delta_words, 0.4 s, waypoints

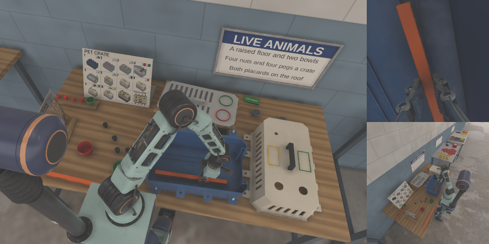R 153 1136 481, -17 98 3, -12 1 -99, 19. Base. Camera 1192, 4 81 58, 100 -5 0

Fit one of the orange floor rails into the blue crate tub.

R down 9 near 1 tipaway 0 close 10 B500500500
